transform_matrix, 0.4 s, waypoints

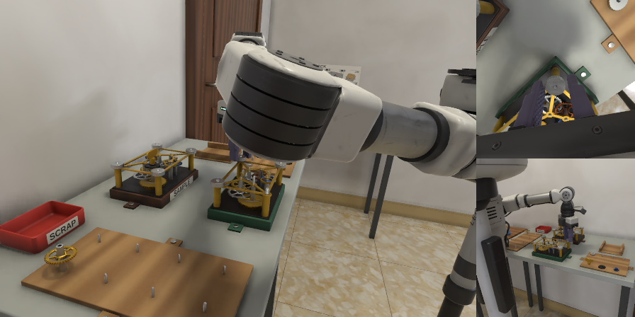R 638 -108 82, 1 0 -100, -52 -85 0, 31. Base. Camera 470 513 294, 25 -91 -33, -96 -29 6
matrix: 0.854 -0.521 0.005 0.638 -0.521 -0.854 -0.001 -0.108 0.005 -0.002 -1.000 0.082; gripper: 0.031
base: 0.000 0.000 0.000

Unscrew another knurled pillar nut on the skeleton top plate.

matrix: 0.791 -0.612 0.006 0.638 -0.612 -0.791 0.001 -0.109 0.004 -0.005 -1.000 0.082; gripper: 0.020
